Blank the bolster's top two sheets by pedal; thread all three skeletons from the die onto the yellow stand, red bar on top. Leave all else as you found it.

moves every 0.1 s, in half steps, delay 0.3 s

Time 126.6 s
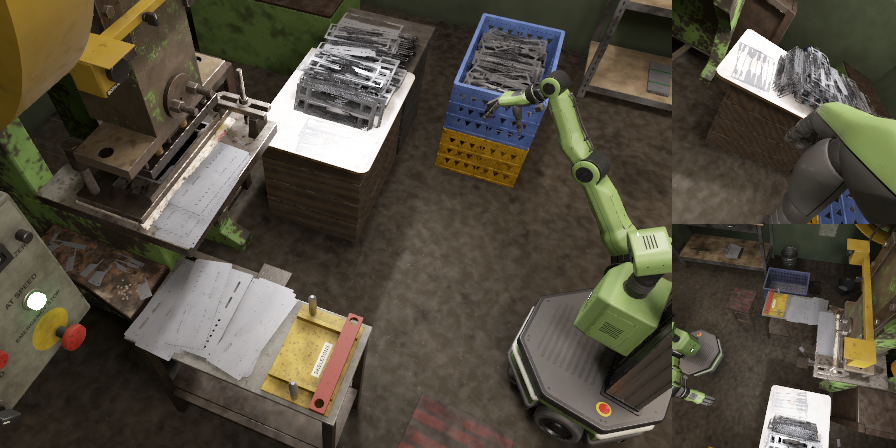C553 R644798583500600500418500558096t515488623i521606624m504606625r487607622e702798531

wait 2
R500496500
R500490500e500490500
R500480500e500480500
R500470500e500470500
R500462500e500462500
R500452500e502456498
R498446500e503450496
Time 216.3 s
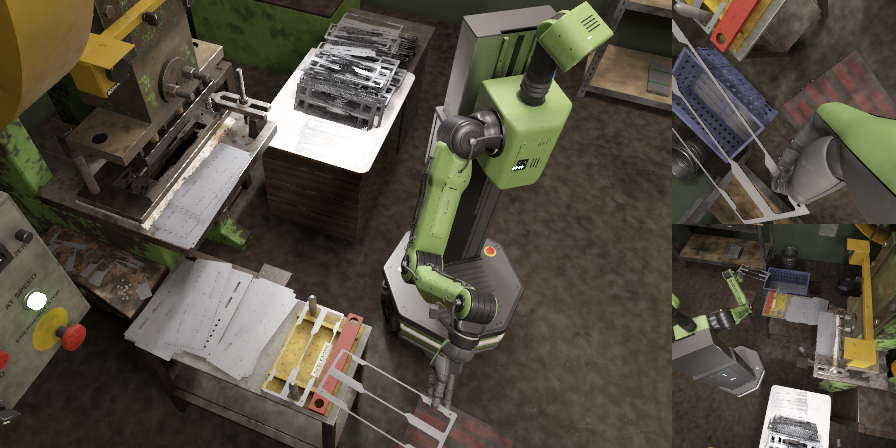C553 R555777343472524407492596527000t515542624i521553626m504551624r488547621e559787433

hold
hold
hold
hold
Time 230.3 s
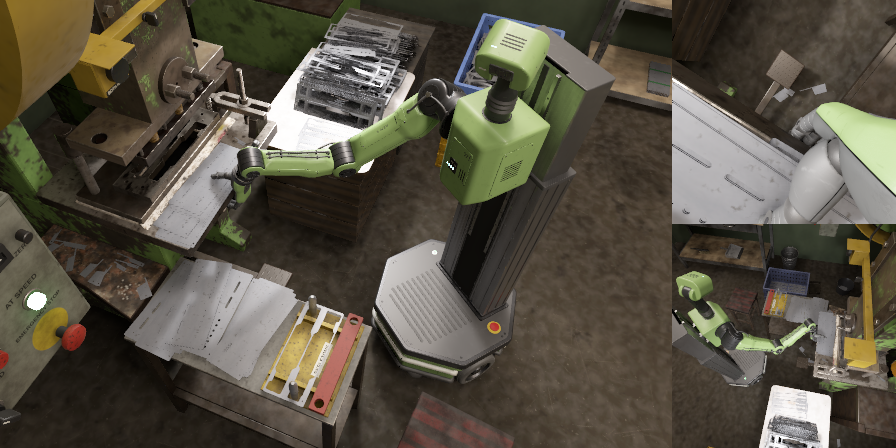C553 R417809520418543537539590482073t515502624i521590625m504590625r488591621e511784526

R511536496t501514501
R515530492t501519502
R520528489499498492500t502523502
R524528488t502526501
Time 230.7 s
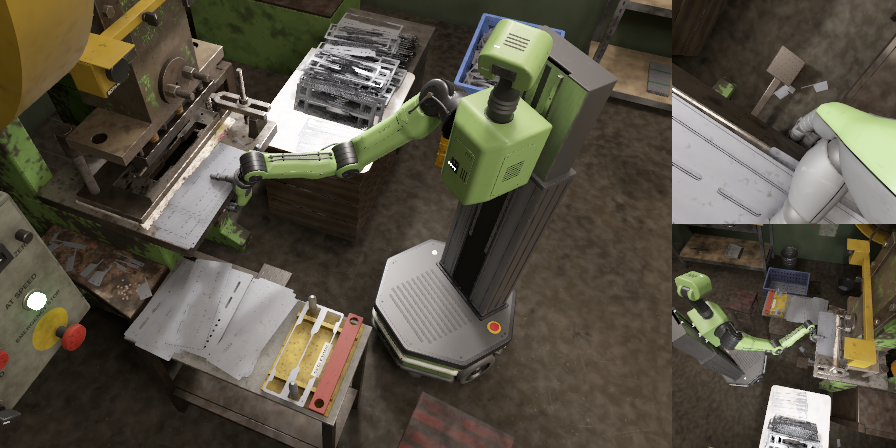C553 R418813520416541536537591483085t514490623i521590625m504590625r488591621e512786527

R528526489t501530501
R528528489t501532500
R530528489501498492500t501534499
R528524491t500534498
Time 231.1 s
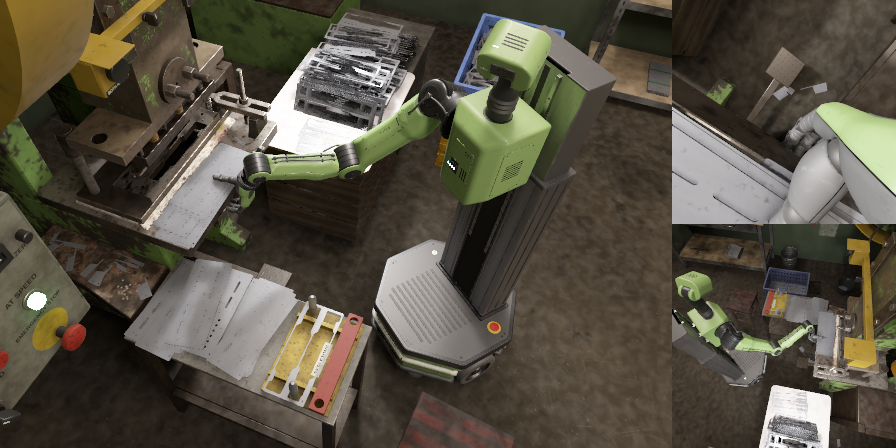C553 R420813519416541535538591483087t515488623i521590625m504590625r488591621e514788527

R522518492501500494500t500534498
R517502495501500494500t499532498
R513482496501500496500t499530497
R509468495502498498500t499527497
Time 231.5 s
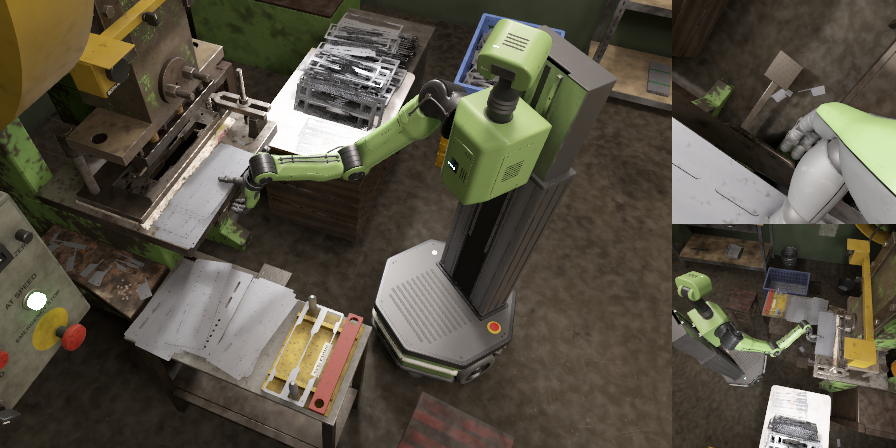C553 R424812517415541533538591484082t516494624i521590625m504590625r488591621e517790528

R509462497
R506470499t500511499
Rt500499501
Rt500483503
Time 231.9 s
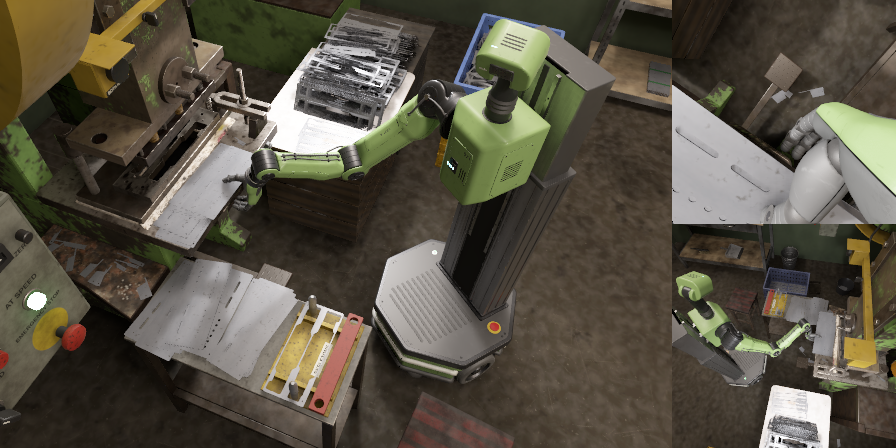C553 R426807517415541533538591485061t515514623i521590625m504590625r488591621e517790528

R500500500500500502500t500480502
Rt500484501
hold
hold
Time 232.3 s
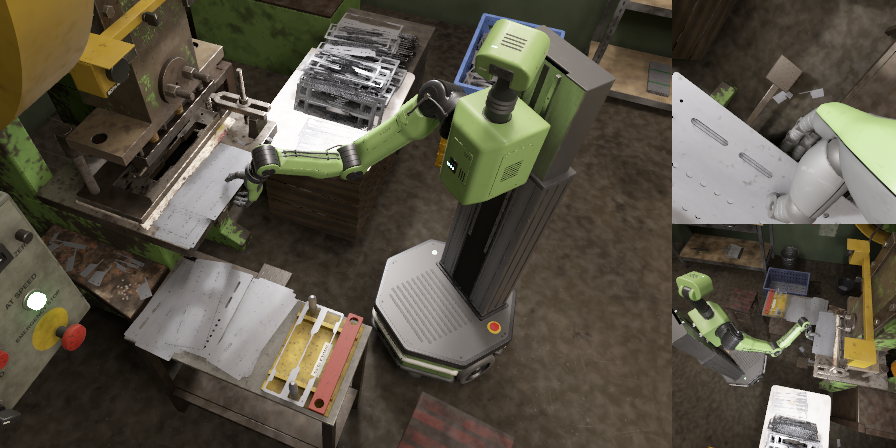C553 R427803517415541533538591486055t515520623i521590625m504590625r488591621e516789528

hold
hold
hold
hold
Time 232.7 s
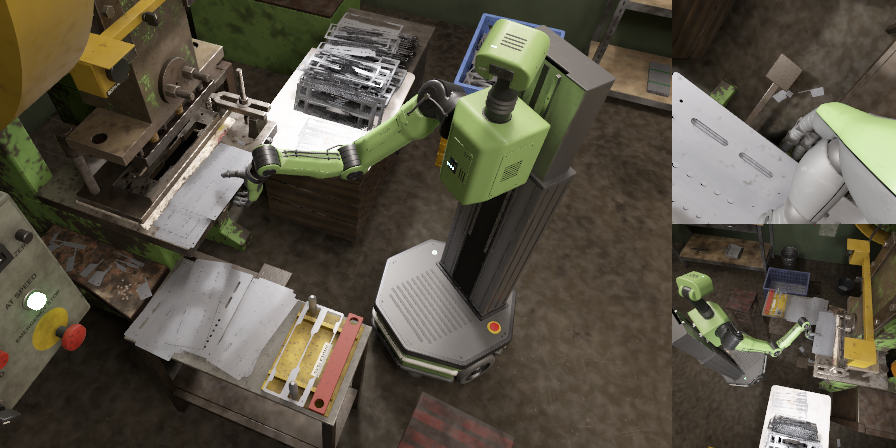C553 R427803517415540533538591485071t514504624i521590625m504590625r488591621e516789528

hold
hold
hold
hold
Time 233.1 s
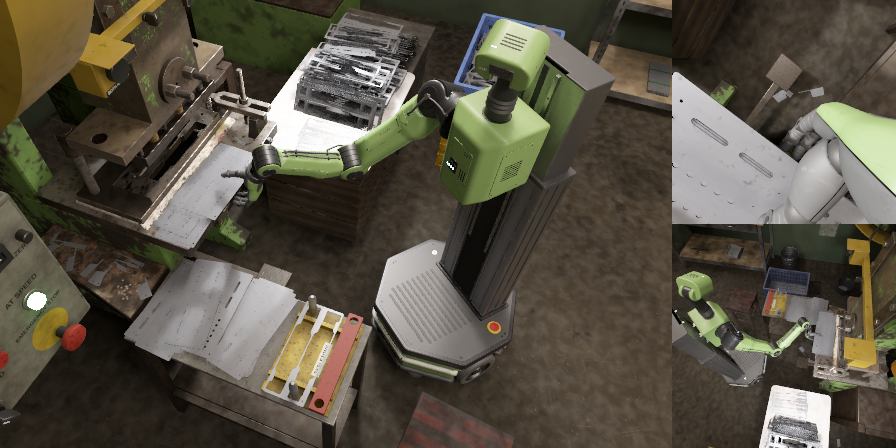C553 R427803517415540533538591485071t514504624i521590625m504590625r488591621e516789528

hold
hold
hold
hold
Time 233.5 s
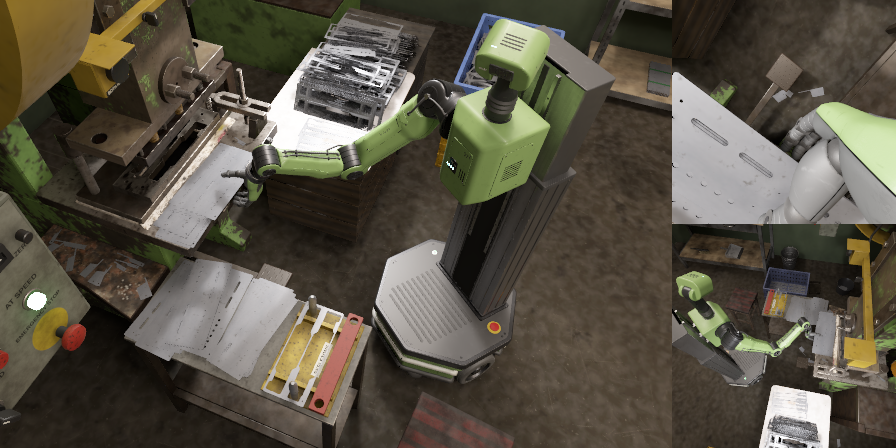C553 R427803517415540533538591485071t514504624i521590625m504590625r488591621e516789528

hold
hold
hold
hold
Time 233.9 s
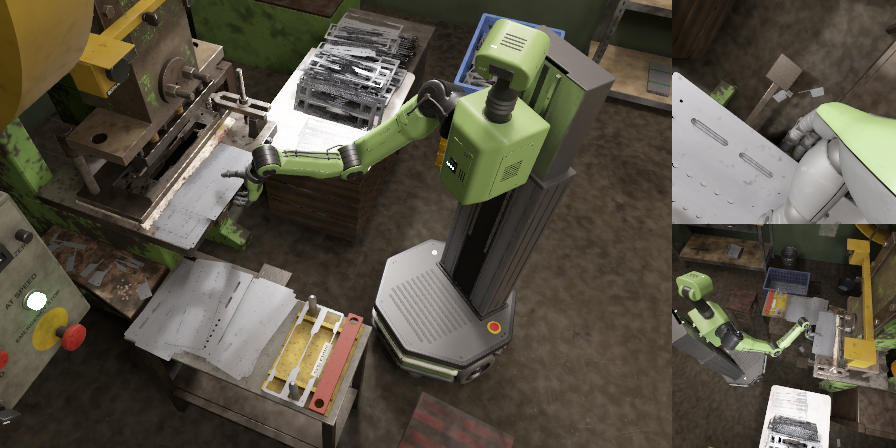C553 R427803517415540533538591485071t514504624i521590625m504590625r488591621e516789528

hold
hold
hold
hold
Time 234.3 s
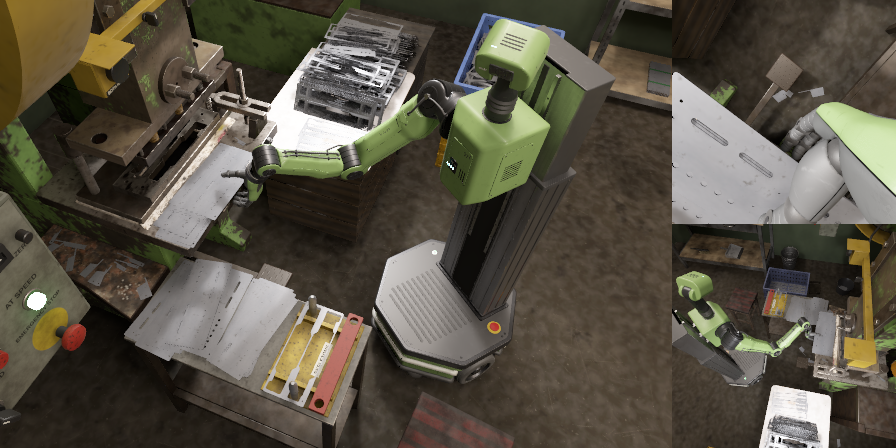C553 R427803517415540533538591485071t514504624i521590625m504590625r488591621e516789528

R507498497499498506500t501503500i500496500m500497500r500497500
R511498494498498510500t501506500i500494500m500495500r500495500
R513498494496498511500i500494500m500495500r500495500
R514496492496496511500t500505500i500494500m500495500r500495500
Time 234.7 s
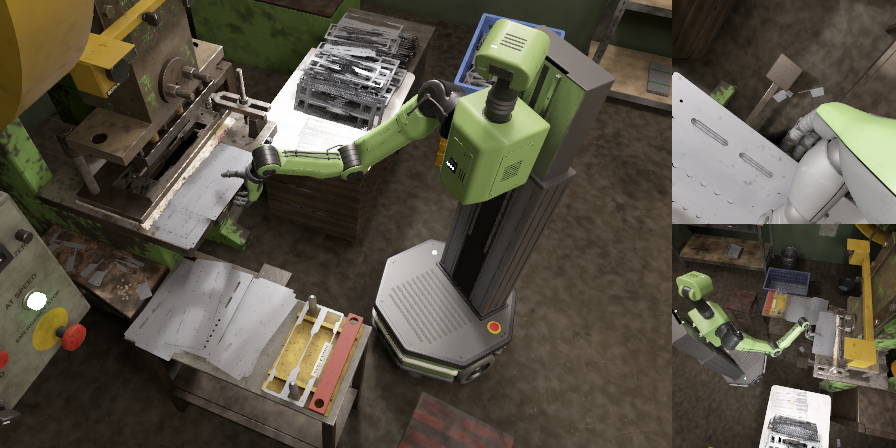C553 R427803517415540533538591485071t514504624i521590625m504590625r488591621e516789528

R514496492496496511500t500505500i500494500m500495500r500495500
R513496494496496511500i500494500m500495500r500495500
R513496494496496510500t500504500i500495500m500495500r500495500
R513496494497498508500t500504500i500495500m500495500r500495500
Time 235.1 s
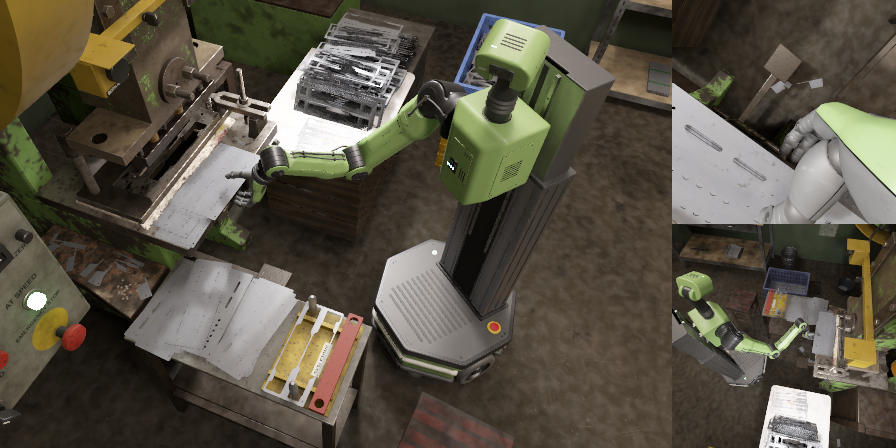C553 R430802515410533530530594484058t515510624i521582625m504584625r488584621e521793531

Rt500504500i500496500m500495500r500495500
R502500498500498502500t500504500i500496500m500495500r500495500
Rt500504500i500496500m500495500r500495500
Rt500504500i500496500m500495500r500495500
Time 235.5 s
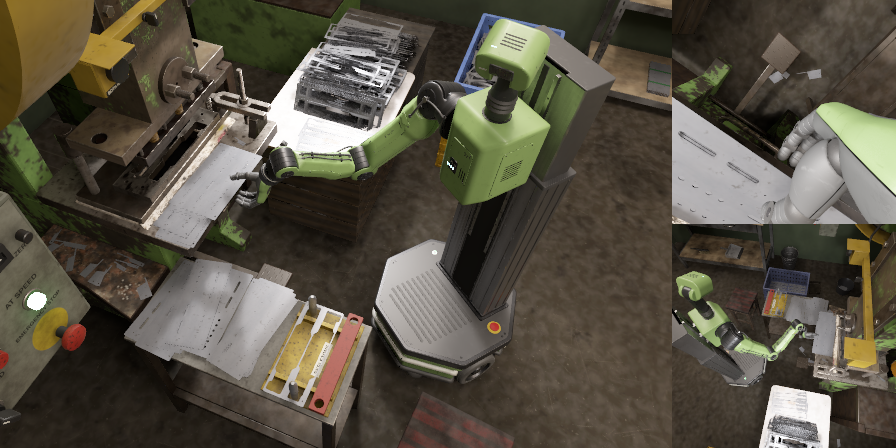C553 R432801514408528527523595482046t515515624i521575625m504577625r488578621e524795533

Rt500504500i500496500m500495500r500495500
Rt500504500i500496500m500495500r500495500
Rt500504500i500496500m500495500r500495500
Rt500504500i500496500m500495500r500495500
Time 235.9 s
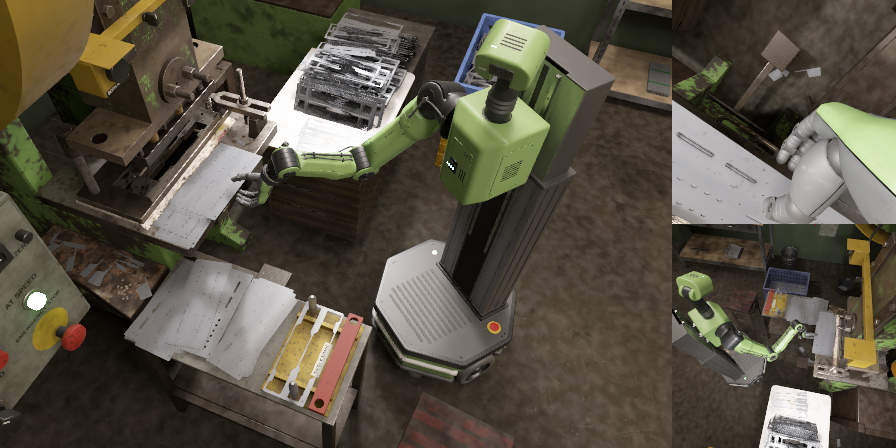C553 R432801514408527527523596482037t515519624i521571625m504572625r488572621e525795533

Rt499504500i500496500m500495500r500495500
Rt499505500i500496500m500495500r500495500
Rt500505500i500496500m500495500r500495500
Rt500505500i500496500m500495500r500495500
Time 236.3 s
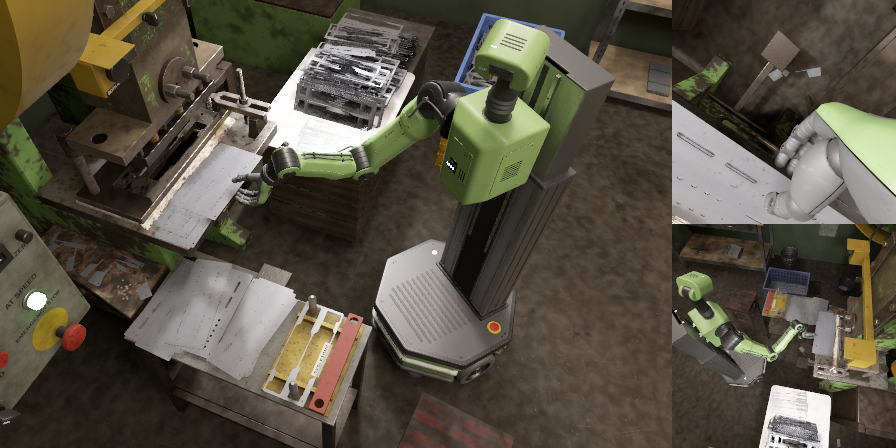C553 R432801514408527527523596482027t516524624i521566625m504565625r488566621e525795533

Rt500505500i500496500m500494500r500495500
Rt500505500i500496500m500494500r500495500
Rt500505500i500496500m500494500r500495500
Rt500505500i500496500m500495500r500501500
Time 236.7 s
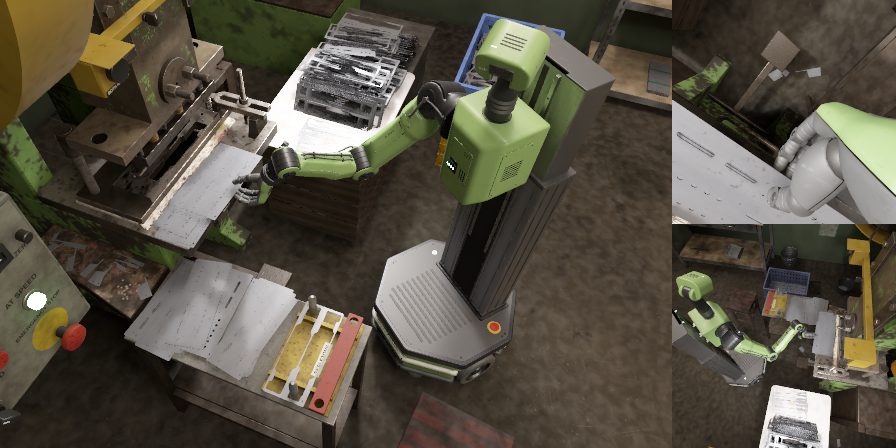C553 R432801514408527527523596482015t515530624i521561625m504559626r488560621e525795533

Rt500505500i500495500m500499499r500501500
Rt500505500i500495500m500500499
Rt500505500i500495500
R500498500t500505499i500498499m500497499r500499499
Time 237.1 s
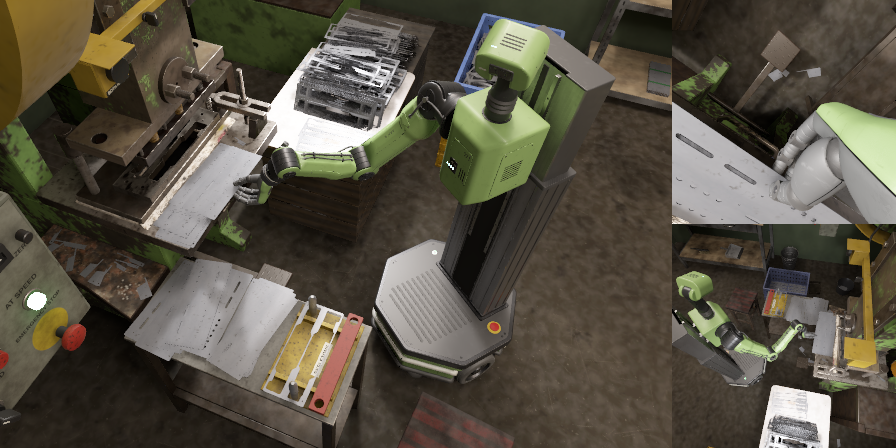C553 R432801514408527527523596482004t515536624i521556625m504553626r488556622e525795533

R500490502503494505500t502516494i499492496m501493497r500497499
R499480504508486512500t503526487i498486493m501489495r500496498
R499470506509484516500t504528485i498484492m501488494
R497462508509484516500i499482492m501488494r501496499
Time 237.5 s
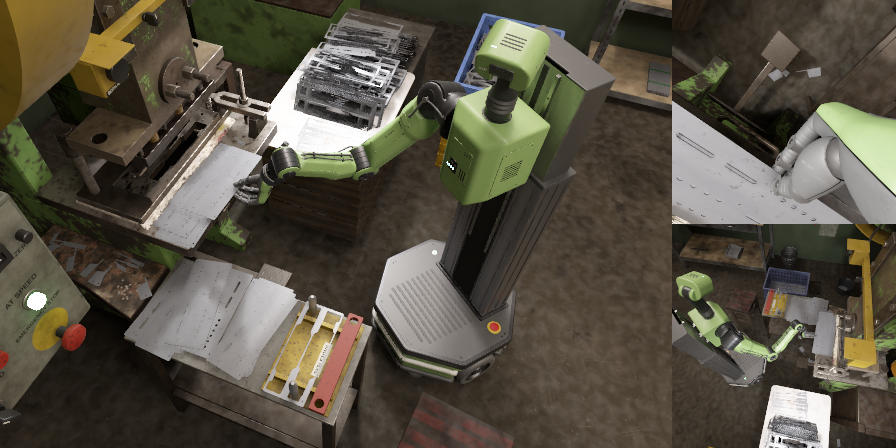C553 R432801514408527527523596482000t515539625i521552626m504554626r488557622e525795533

R487448516509492516500r501498499
R477436527510498514500t501528486i495484492r500499500
R468432535508504512500m499490495r500499500
R463436540507508509500
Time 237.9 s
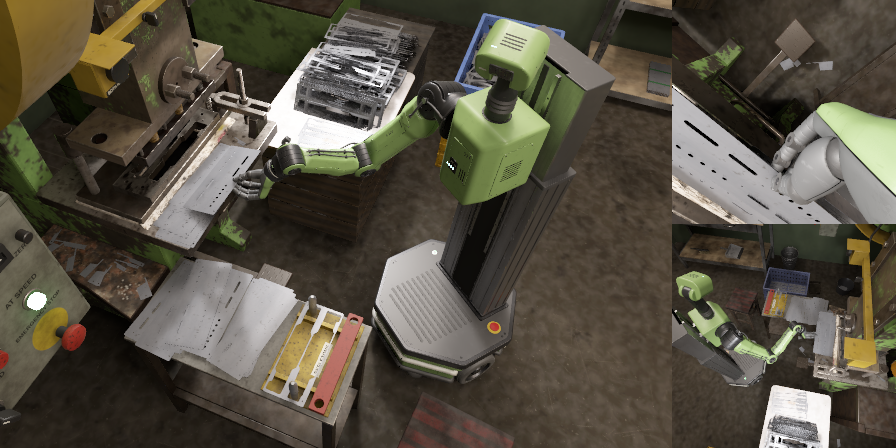C553 R432795514403517518515598491000t517542624i525551625m505552625r488554620e526796538

R465450539505508507500
R473464530504508503500t504529486i503482492m499492497r500499500
R487480518
R497492508
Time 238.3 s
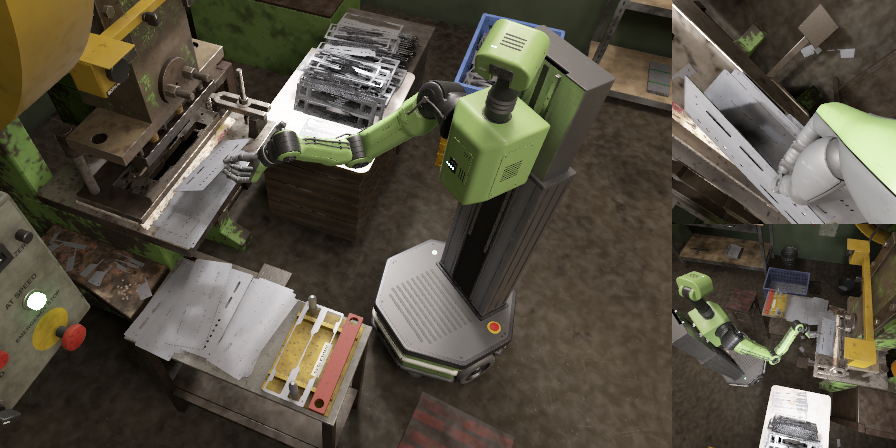C553 R424780522403507521506600497000t515541624i517552625m505550625r488552620e518789542

hold
R502498502500500502500
hold
hold
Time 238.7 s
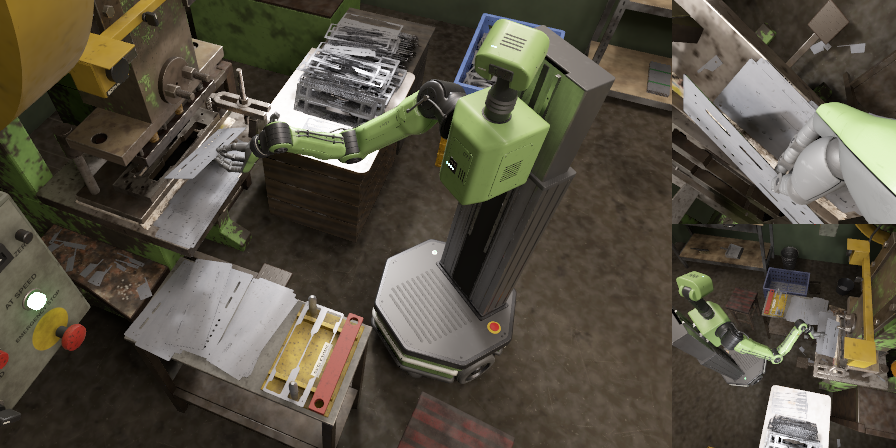C553 R421777525403506524506600498000t516541624i519553625m503550625r488551620e516787542

Rt502528486i500481491m502494496r500499500
R500498500
R483498507506498499500
R458496519513494494500t501528486i498483492m500492496r500499500
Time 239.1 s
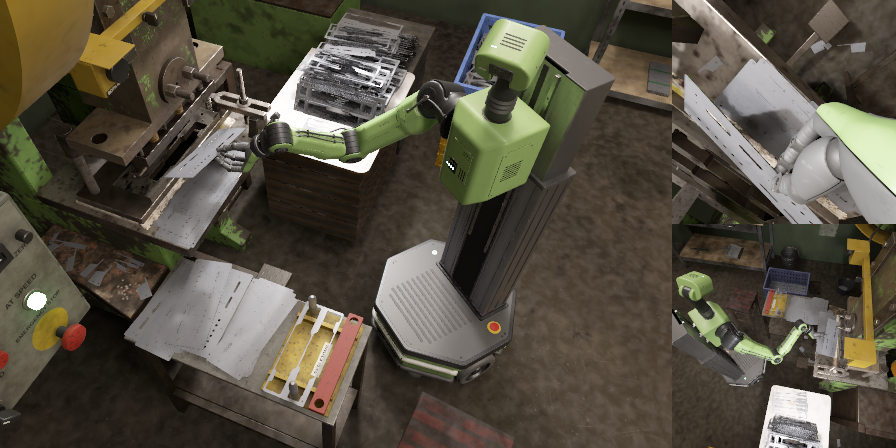C553 R421777526403506524506600498000t516541624i519553625m503550625r488551620e517787542

R438494528517492493500
R430496531517492493500
R432496531511494494500
R436498528
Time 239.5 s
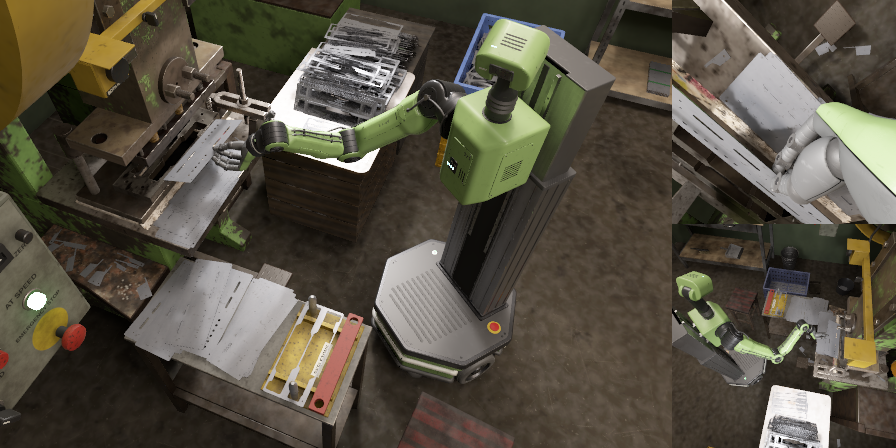C553 R417776527403507523508600502000t516541624i522552625m504551625r488550620e514785542

R443500523502500500500
R452502522
R467506515
R483510507500500502500
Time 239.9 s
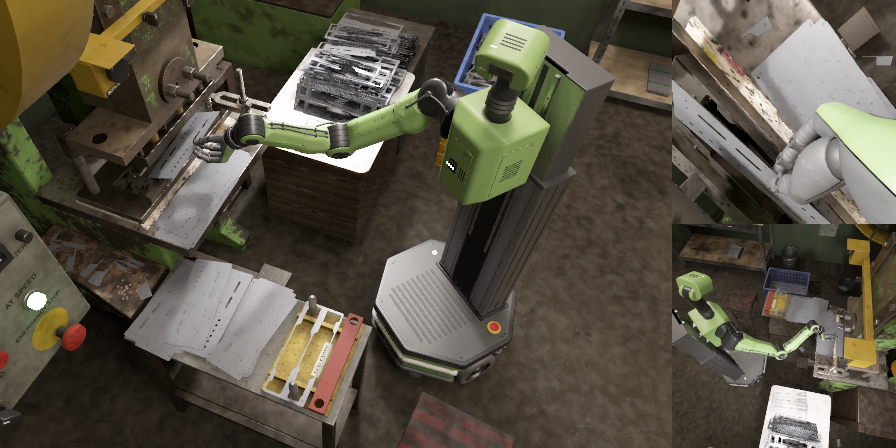C553 R400776534402510520512599511000t516541624i521552625m503551625r488550620e505775538

R494514501
R500516500500500500500t500528485m501493496r500499500
R504520499
R507522497498502500500
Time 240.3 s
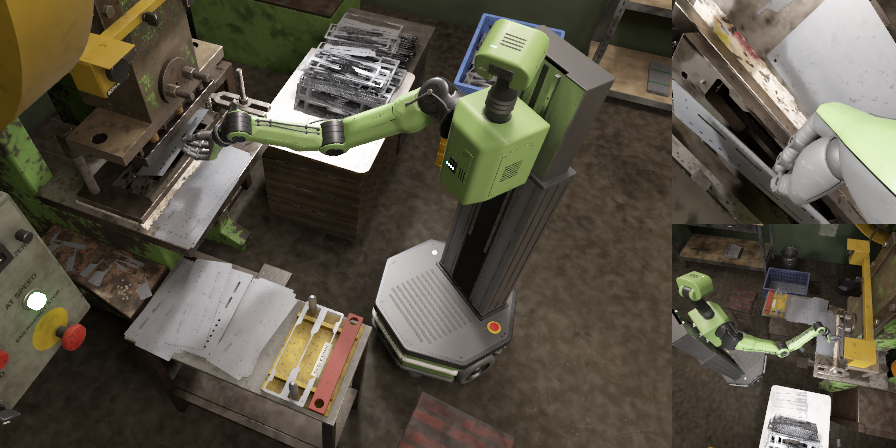C553 R394778537402510519512599511000t516541624i521552625m503551625r488550620e503773537

R507522497
R504520499
R504520499500500500500t500528486i499482491r500499500
R504520501
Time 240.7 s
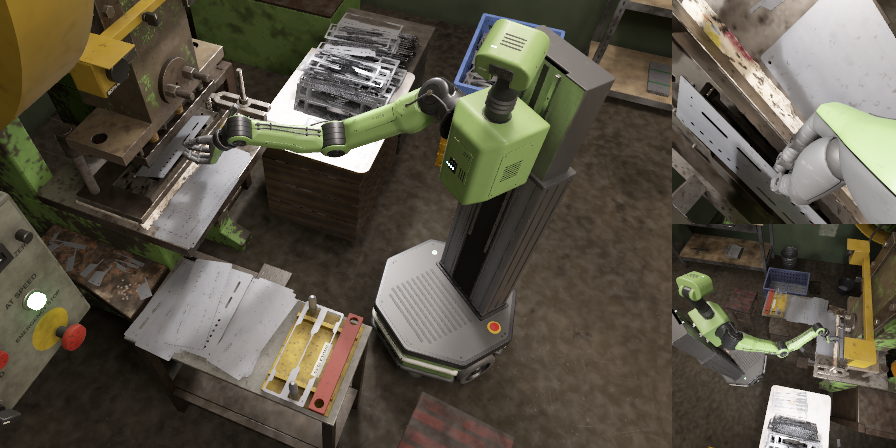C553 R394783537402510520512599510000t516541624i521552625m503550625r488549620e504774536

R502520500
R502518498t500527487i500481491r501497498
R502512498498500500500
hold
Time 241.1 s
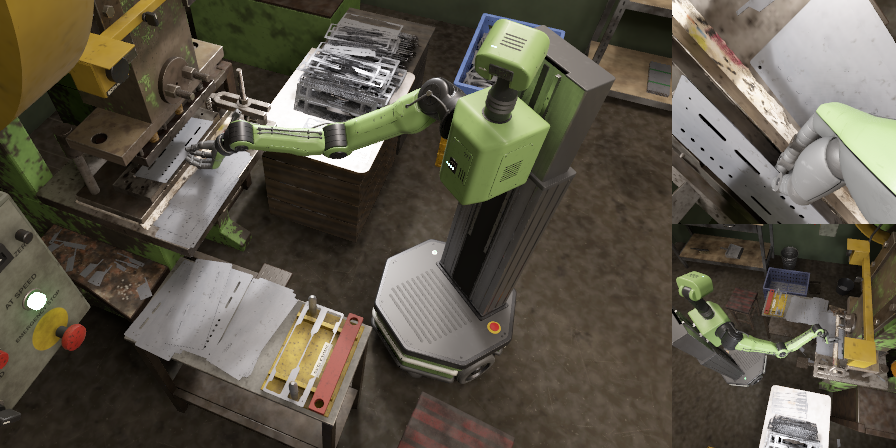C553 R395787537403511520513599509000t515542623i519552625m503551625r488549621e505776537

Ri498483492m502493497
hold
R500500500500500498500
Ri500481491
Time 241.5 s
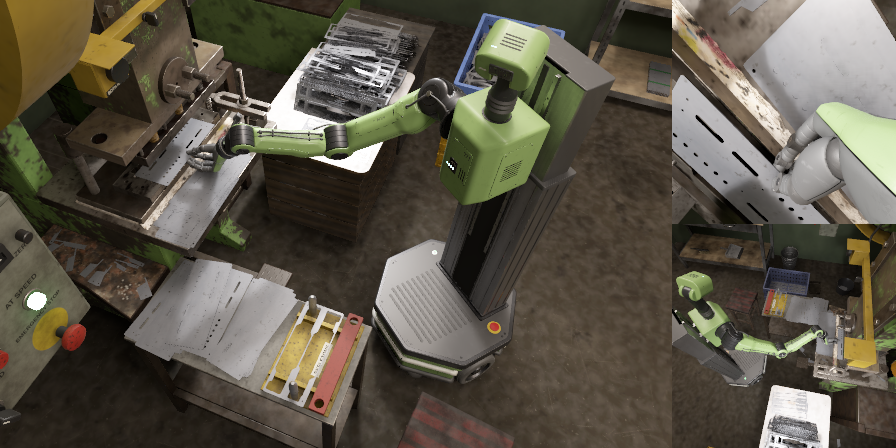C553 R395790536403511520513599509000t515542624i522552625m503551625r488550620e506777537

Rt500518492i500488494m500495497r500498499
Rt500504498i501497499m500499499r500499500
Rt500499500i501501500m500501500r500501500
Rt500498500i500503500m500503500r500503500
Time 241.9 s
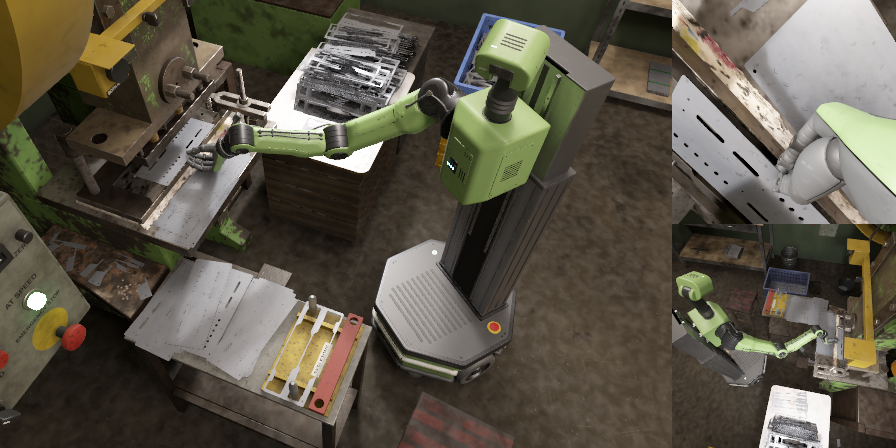C553 R395790537403511520513599509000t515542624i519552625m504551625r488550621e506777537

Rt500497500i499504500m500504500r500504500
Rt500495500i500505500m500507500r500507500
Rt500492500i501506500m500508500r500508501
Rt500495500r500507501
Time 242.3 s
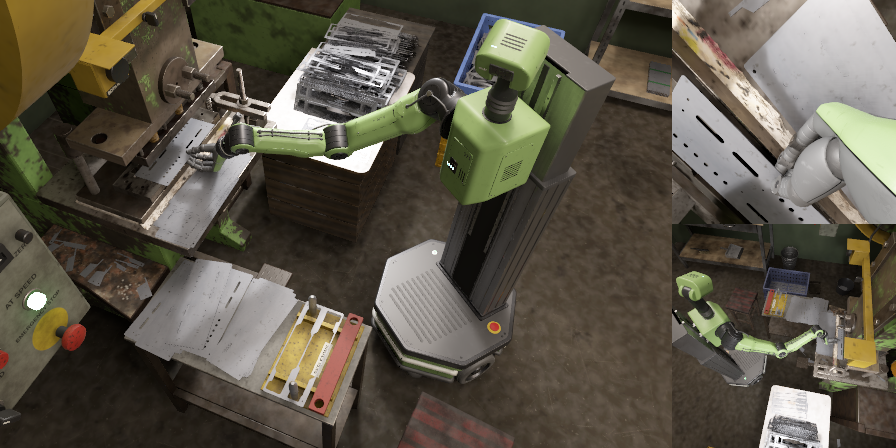C553 R395790537403511520513599509000t515539624i520554625m504553625r488551621e506777537

Ri501503500
hold
R504502499498502498500m500502500
R511498496495506493500
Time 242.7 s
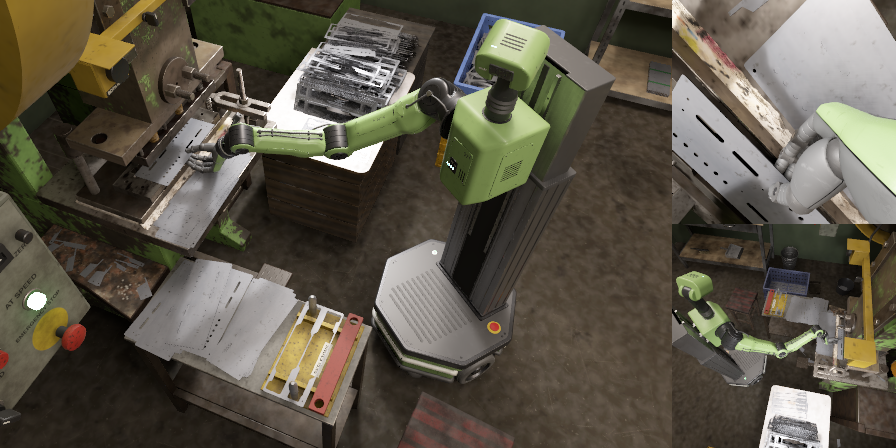C553 R395790536403511520513599509013t515532624i520560625m504560625r488560621e506777537

R517496493492512486500m500503501r499501500
R524494490489516482500
R524494490487520480500m500501500
R514494490485524481500m500499500
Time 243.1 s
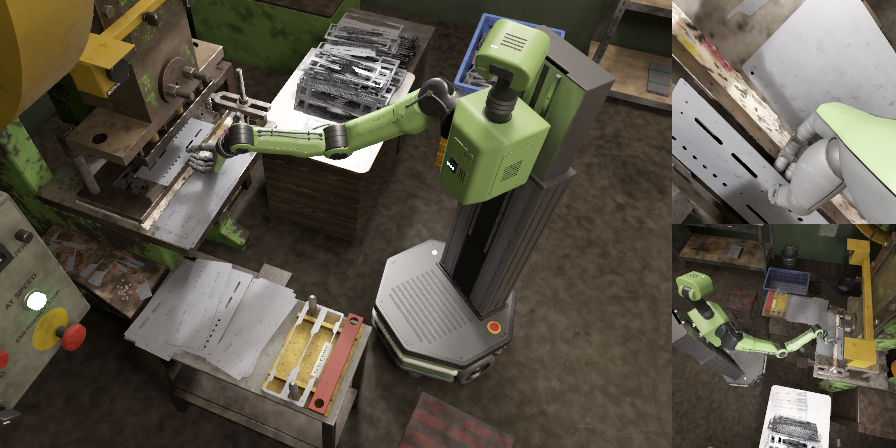C553 R397790536404516523517598506015t515532624i520561625m504561625r488561622e505776535

R505500493483524483500
R503504492485522483500
R505506493486520485500
R505508495490516488500
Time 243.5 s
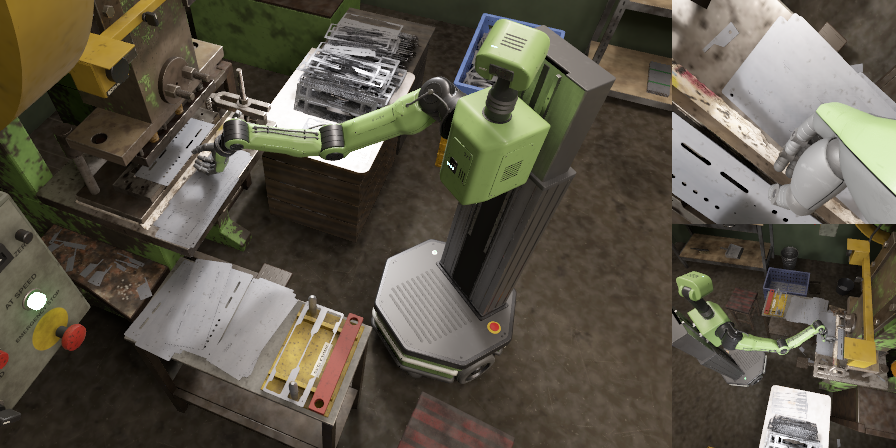C553 R401789535410530533530595494015t515532624i520562625m504563625r487562622e502772531

R501508496494510489500
R489504502495502491500
R483502507499498496500
R480500509498496498500
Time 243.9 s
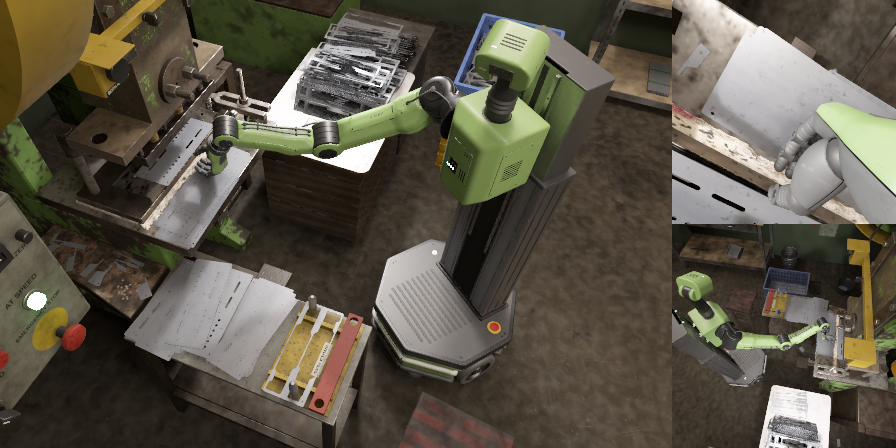C553 R402792533421544542539590479015t515532624i520562625m504562626r487562622e497764526

R480498509498494498500
R480496509499494496500t500500501
R482498509499494496500t500499501
R485498508498494498500
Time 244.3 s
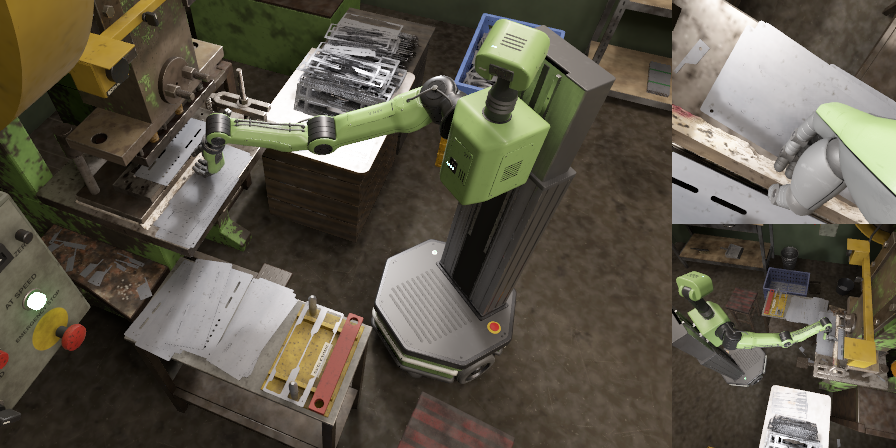C553 R399792535422548541542588478014t515533624i520562625m504562626r487562622e494757525

R486500508500492500500
R485500508500492500500t499495501
R484502509498492500500t498492502
Rt498487503
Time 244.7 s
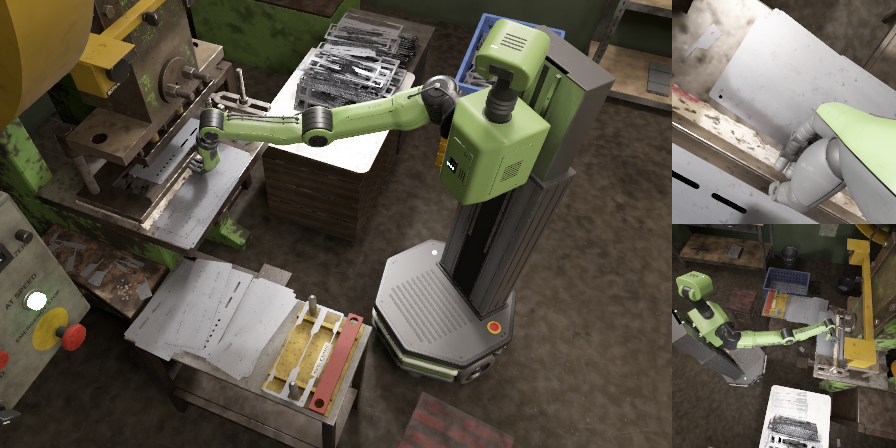C553 R396792536422550537545587479011t516536624i520562625m504562626r487562622e491750524

R493500507t497483505
R493496505501502504500t497480505
R495492503503502507500t497477506
R498488502503504507500t497474506
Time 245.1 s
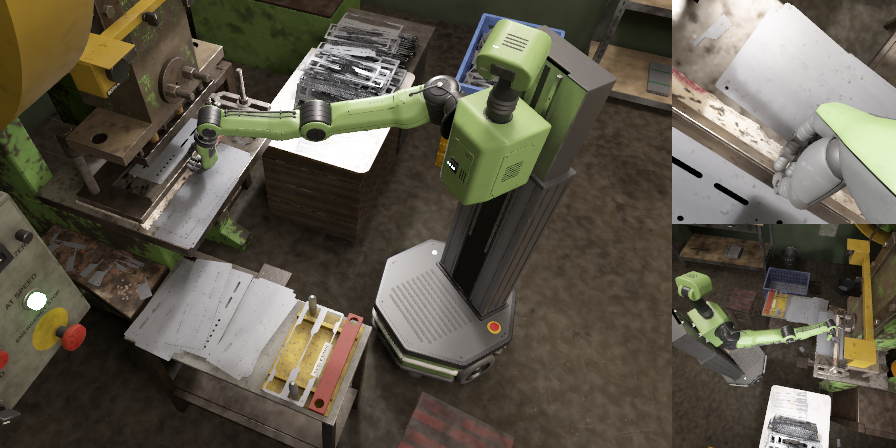C553 R394792536420551533547586481003t516544621i520562625m504562626r487562622e490745524

R500486502501504506500t497473506
R502490502501504506500t497472505
R506498499t500497500
Rt502511498
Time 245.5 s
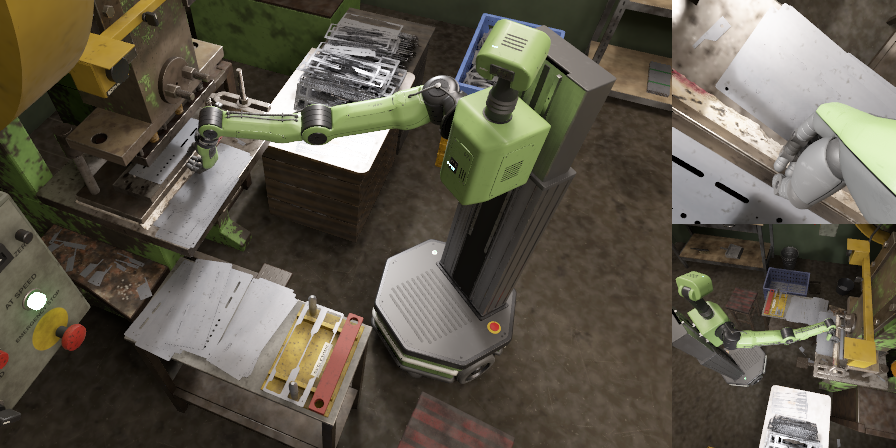C553 R395790536420548535545587481005t516542622i520562625m504562626r487562622e491750524

Rt502514498
hold
hold
hold
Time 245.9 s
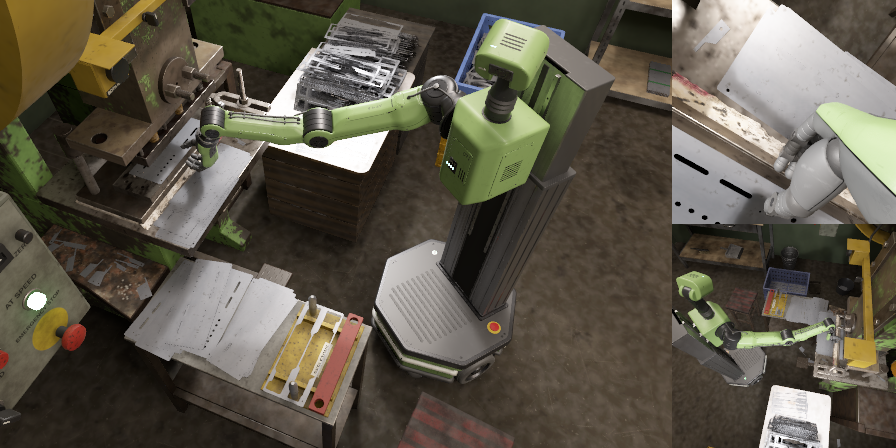C553 R395789536419546537542589481024t514523626i520562625m504562626r487562622e492753525

hold
hold
R509502497500504500500
R519502495502506502500
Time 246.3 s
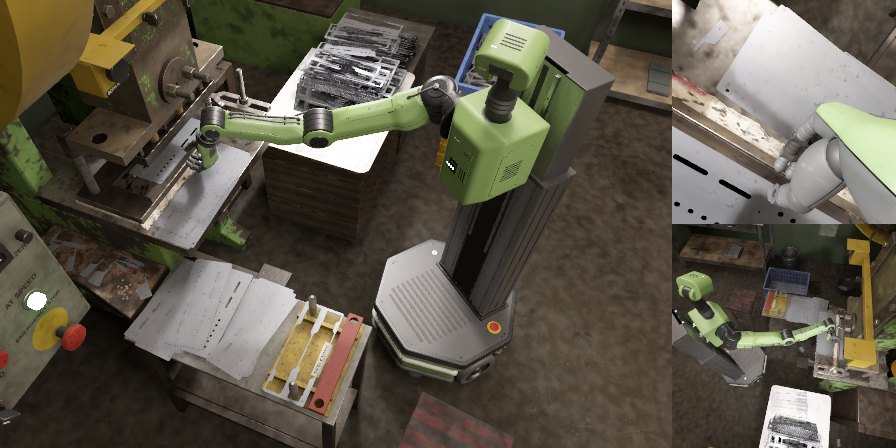C553 R395789536419546537542589481015t515532625i520562625m504562626r487562622e492753525

R521504494502506502500
R519506493500506500500
R513512494500504500500
R506516499500502500500
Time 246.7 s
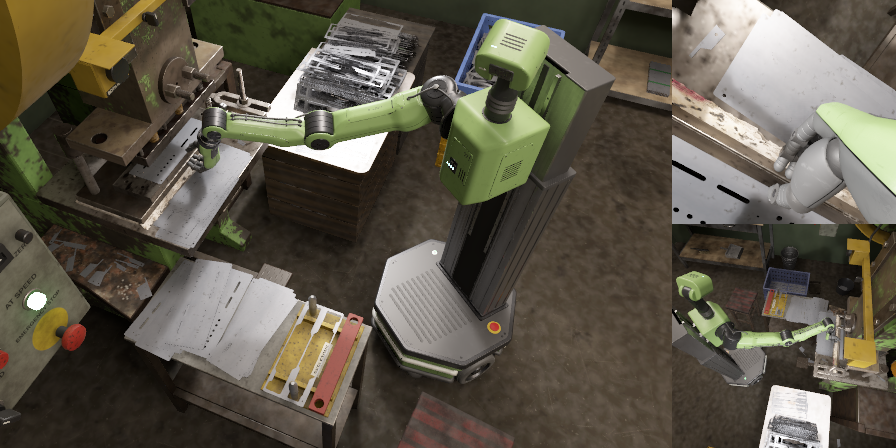C553 R398789536420545539541589480015t515532625i520562625m504562626r487562622e494758526

R495512503498500498500
R485502508499498496500
R483496507497496495500
R485496508497496495500
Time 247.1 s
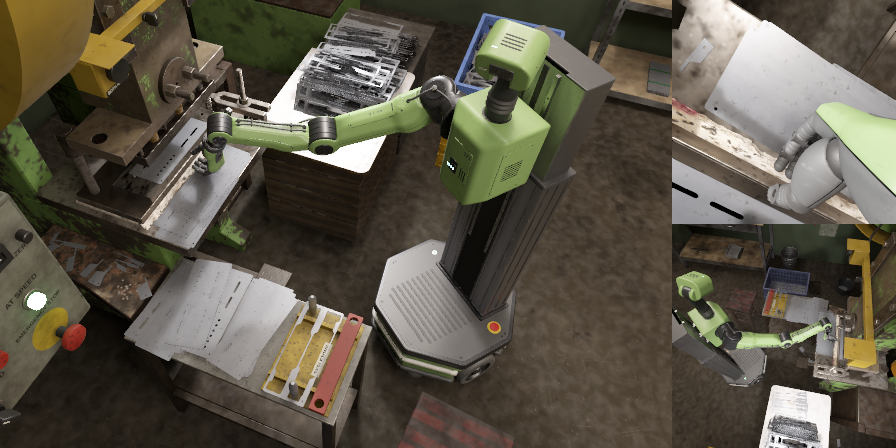C553 R400792535421545541540589479015t515532625i520562625m504562626r487562622e495761526

R487498506499494496500
R487498506500492498500
R486500508500492500500
R486504508500494498500
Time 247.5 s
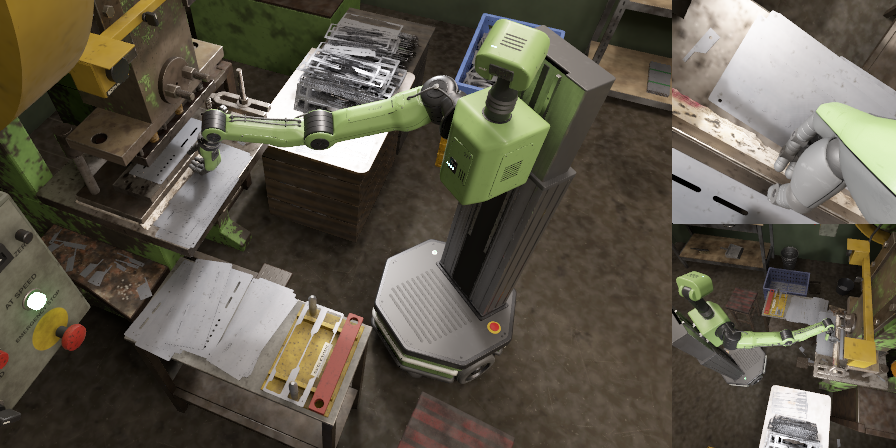C553 R397792536422549539543587478015t515532625i520562625m504562626r487562622e492753525

R491506505498496498500
R496504501500498500500t500501499
R500498500502502502500t500502499i501499500
R502492498503504507500t500502499
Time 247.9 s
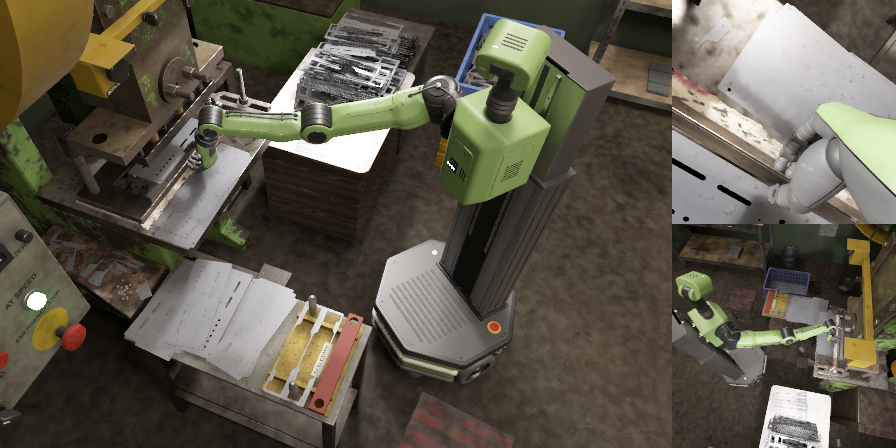C553 R394791537420549535545587481016t515531625i520562625m504561625r487562622e491748525

R507488497503504507500
R511488494503504507500t500501500
R509492495
hold
